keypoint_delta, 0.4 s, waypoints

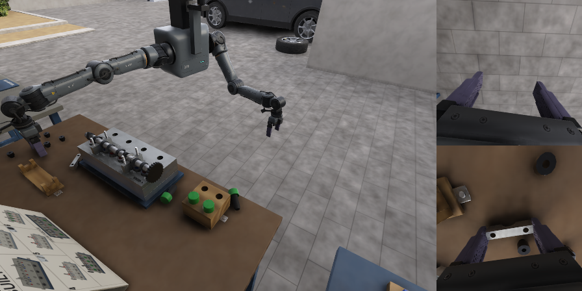R -781 647 797, 0 100 -1, -78 1 63, 79. L 371 860 1270, 0 100 0, 67 0 74, 94. Base. Camera 1526, 1 61 79, 100 -1 0

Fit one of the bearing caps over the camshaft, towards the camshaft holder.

R511478497497501510505501490 L500500500 B500500500
